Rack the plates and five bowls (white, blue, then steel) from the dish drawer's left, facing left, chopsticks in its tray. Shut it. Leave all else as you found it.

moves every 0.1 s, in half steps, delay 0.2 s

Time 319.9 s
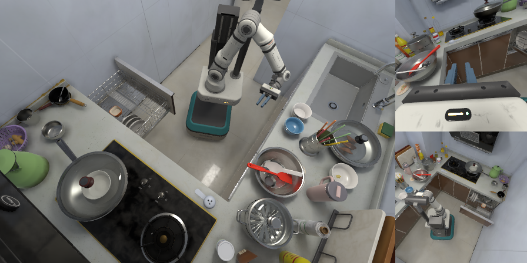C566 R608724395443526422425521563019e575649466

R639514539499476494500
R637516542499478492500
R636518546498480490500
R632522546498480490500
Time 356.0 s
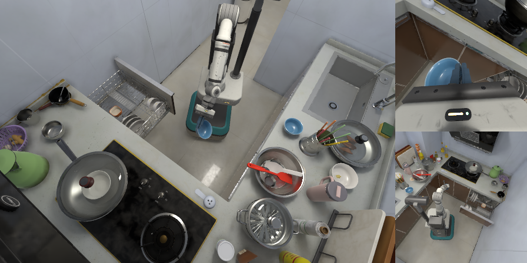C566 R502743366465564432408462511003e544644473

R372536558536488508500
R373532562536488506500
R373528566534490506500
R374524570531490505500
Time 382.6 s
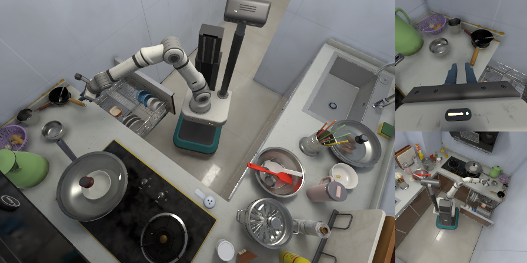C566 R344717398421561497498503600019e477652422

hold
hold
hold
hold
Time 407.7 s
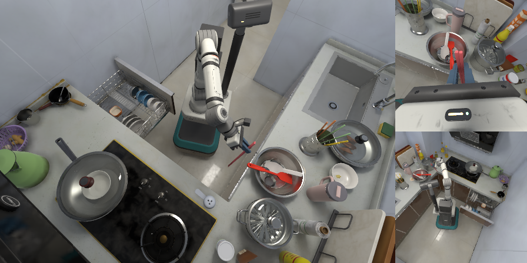C566 R551690311559567456470467410013e516644429

R337544505503526530500
R337546513505526530500
R340546520506526531500
R339546530509524529500
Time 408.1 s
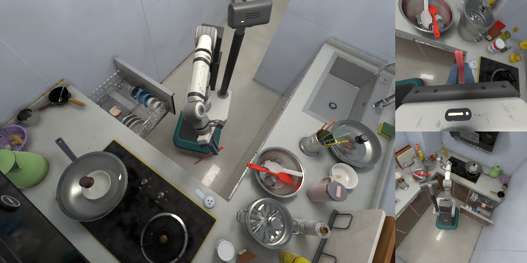C566 R516699313536578448461462416013e516644434

R341546537509524529500
R343546546511524528500
R348546553513524528500
R347546561516522527500
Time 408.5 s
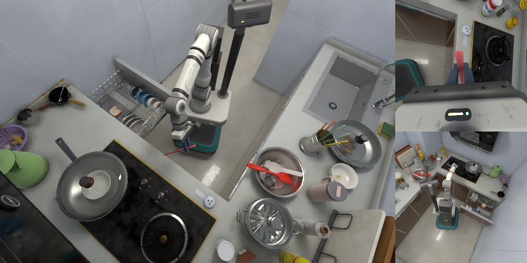C566 R487707321514585449456459420013e517644435

R352544569518522525500
R356546576521520524500
R358546583521518522500
R363544590521518522500
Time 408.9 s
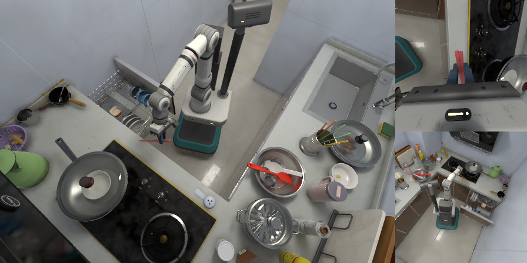C566 R455716335491591460451461422013e516644432

R369544596524518521500
R374546601524516519500
R377546606525514515500
R384548610526514513500
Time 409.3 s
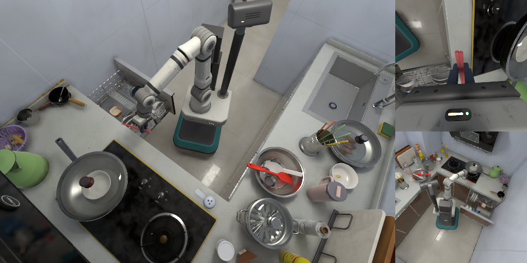C566 R424727359473594479446467423013e511644428

R389550616528512513500
R396552620526510511500
R402552623527510507500
R407556627528508505500
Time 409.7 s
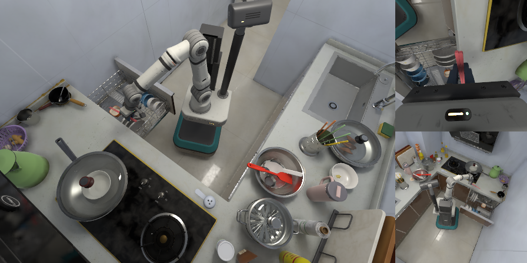C566 R402737384465594499441477423013e501645424

R413562628526506503500
R420564630524504502500
R429568630525502500500
R437574630523502498500
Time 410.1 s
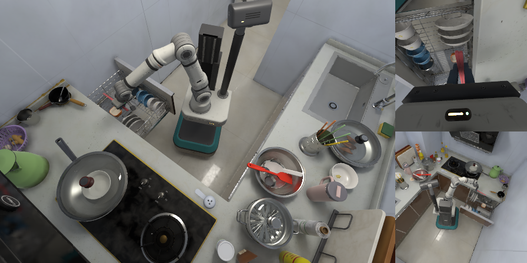C566 R386748408464592515438488422013e486649423

R441580629522500495500
R450586629520498493500
R459592626519498492500
R467602611515498491500
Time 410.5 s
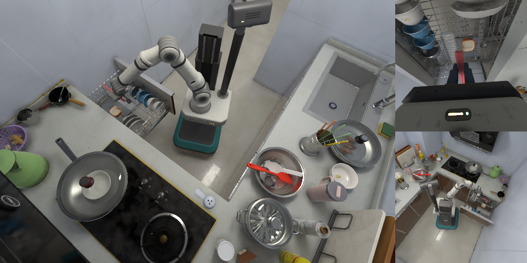C566 R374765436467590529438503421013e468656427

R474610592512498493500
R478618569507498496500
R481620549505498497500
R484616531
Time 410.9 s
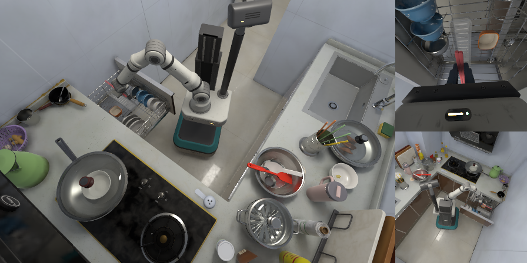C566 R368791457472589536440513421013e450668433

R485604517
R490578508500498500500
R493550504
R496524501
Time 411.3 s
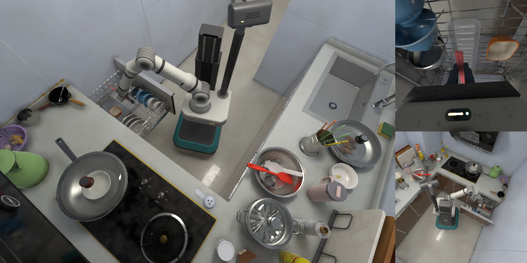C566 R365809461472589537440514421013e437681436

hold
hold
hold
hold
R501514502
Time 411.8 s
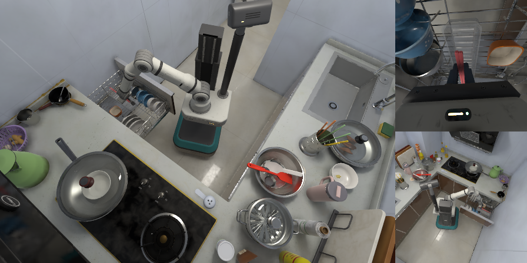C566 R365812461472589536440514421013e436683436

R501530502
R501544502
R501550502
R501550504
